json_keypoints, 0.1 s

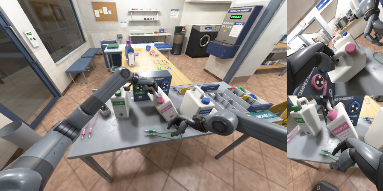R 410 -129 1006, -23 60 -77, 97 8 -24, 14, tips 16 25 123, 25 67 125, 6 44 75, -13 40 67. L 612 -37 1092, 7 -41 -91, -18 89 -42, 0, tips 18 -47 120, 24 -57 124, 6 -44 119, -14 -43 56. Base. Camera 139 3 1459, 77 4 -64, 4 -100 0
{"right": {"points": [437.8, -201.4, 1097.8, 393.6, -130.8, 1009.9, 426.1, -128.2, 1001.9], "thumb": [16.5, 25.2, 123.3], "index": [25.3, 66.9, 125.1], "middle": [5.6, 43.6, 75.2], "ring": [-13.1, 40.5, 66.9]}, "left": {"points": [603.6, 12.2, 1201.4, 610.6, -28.3, 1088.3, 614.1, -46.1, 1096.6], "thumb": [18.1, -47.4, 119.9], "index": [24.4, -56.8, 124.3], "middle": [5.6, -44.3, 119.5], "ring": [-13.5, -42.6, 56.3]}, "base": [0.0, 0.0, 0.000]}

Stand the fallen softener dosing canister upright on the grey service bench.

{"right": {"points": [435.2, -201.2, 1098.9, 391.1, -130.5, 1010.9, 423.8, -128.0, 1003.1], "thumb": [16.6, 25.1, 123.3], "index": [25.6, 67.1, 125.1], "middle": [5.6, 43.7, 75.3], "ring": [-13.2, 40.4, 67.0]}, "left": {"points": [606.1, -3.3, 1217.7, 613.3, -39.6, 1103.1, 617.0, -57.8, 1110.9], "thumb": [23.2, -78.0, 100.5], "index": [22.4, -33.7, 113.4], "middle": [5.6, -34.0, 112.6], "ring": [-13.4, -42.6, 56.2]}, "base": [-0.1, 0.0, -0.001]}
